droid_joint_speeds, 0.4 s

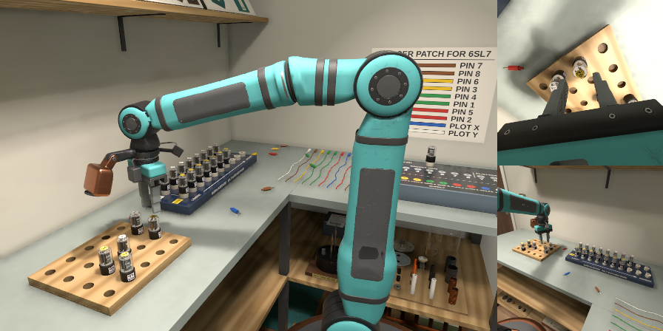R joints 8 -7 111 0 75 -59, 576 -73 117, 0 0 -100, -78 63 0, 42. Base. Camera 227 745 514, 11 -94 -33, -99 -11 -2

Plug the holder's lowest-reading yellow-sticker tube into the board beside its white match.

[0.00, 0.01, 0.06, 0.00, -0.07, 0.00, 0.62, 0.000, 0.000, 0.000]
